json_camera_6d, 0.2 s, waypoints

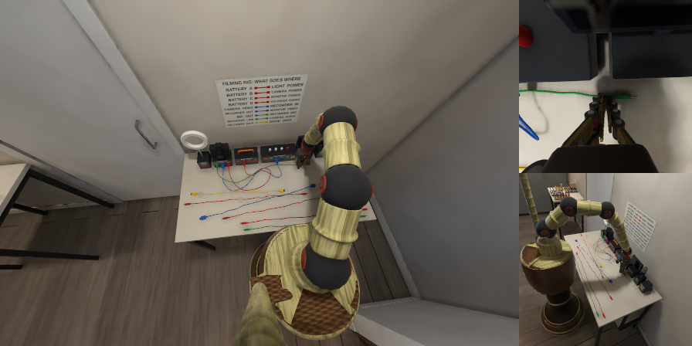R 277 -54 1203, -1 45 89, 99 -10 6, 3. Base. Head -6 61. Camera 1051, 0 -48 -88
{"arm": {"position": [0.277, -0.054, 1.203], "rotation": [-0.116, -0.887, 0.447, 0.993, -0.101, 0.057], "gripper": 0.003}, "base": [0.000, 0.000, 0.000], "head": [-0.109, 1.065]}

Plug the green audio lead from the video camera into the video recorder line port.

{"arm": {"position": [0.277, -0.055, 1.201], "rotation": [-0.116, -0.886, 0.448, 0.993, -0.102, 0.056], "gripper": 0.007}, "base": [0.000, 0.000, 0.000], "head": [-0.109, 1.065]}
